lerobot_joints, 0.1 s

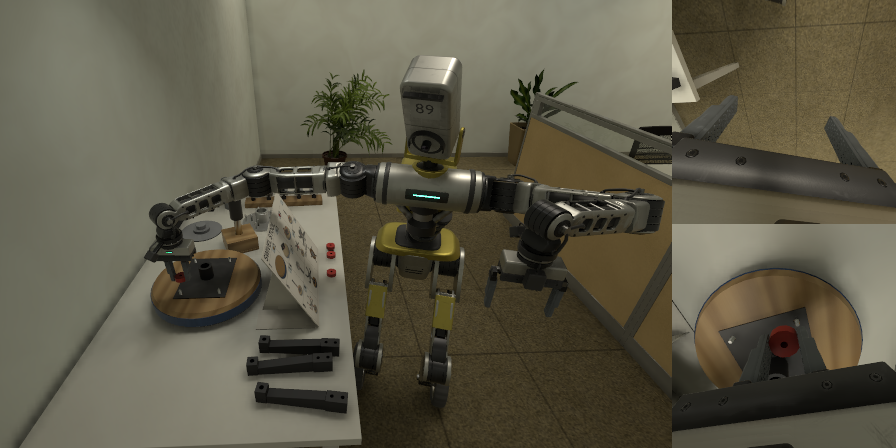R joints 70 83 -75 49 -89 85 -47, 331 -690 143, -1 1 -100, 23 -97 -1, 33. L joints 112 50 -94 106 107 -98 57, 414 208 304, 0 0 -100, 0 100 0, 110. Torso joints 319. Base. Camera 1069 -39 839, -84 -19 -51, -23 97 1
{"right_j1.pos": 69.8, "right_j2.pos": 82.7, "right_j3.pos": -74.8, "right_j4.pos": 49.2, "right_j5.pos": -88.5, "right_j6.pos": 85.4, "right_j7.pos": -47.5, "right_grip.pos": 30, "left_j1.pos": 111.7, "left_j2.pos": 49.8, "left_j3.pos": -94.4, "left_j4.pos": 106.2, "left_j5.pos": 106.9, "left_j6.pos": -97.7, "left_j7.pos": 57.0, "left_grip.pos": 100, "t1.pos": 318.8, "forward.pos": 0.0, "left.pos": 0.0, "turn_left.pos": 0.0}

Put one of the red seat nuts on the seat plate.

{"right_j1.pos": 66.9, "right_j2.pos": 81.1, "right_j3.pos": -75.4, "right_j4.pos": 43.5, "right_j5.pos": -86.8, "right_j6.pos": 82.2, "right_j7.pos": -66.8, "right_grip.pos": 25, "left_j1.pos": 111.6, "left_j2.pos": 49.7, "left_j3.pos": -94.4, "left_j4.pos": 106.2, "left_j5.pos": 106.9, "left_j6.pos": -97.7, "left_j7.pos": 57.0, "left_grip.pos": 100, "t1.pos": 318.8, "forward.pos": -0.1, "left.pos": 0.0, "turn_left.pos": 0.0}
